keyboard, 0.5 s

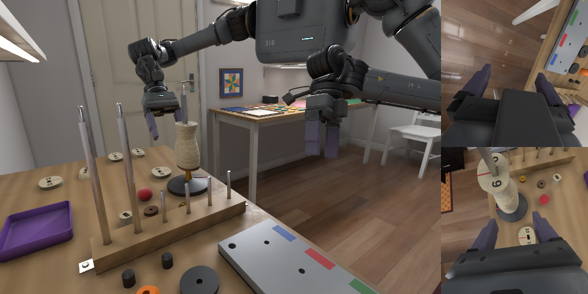R -148 158 629, 33 78 -53, -84 0 -53, 71. L 233 175 498, -8 93 -35, -71 -30 -63, 94. Base. Camera 297, 0 31 95, 100 2 0

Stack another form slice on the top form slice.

R> a34 f68 w14 e1
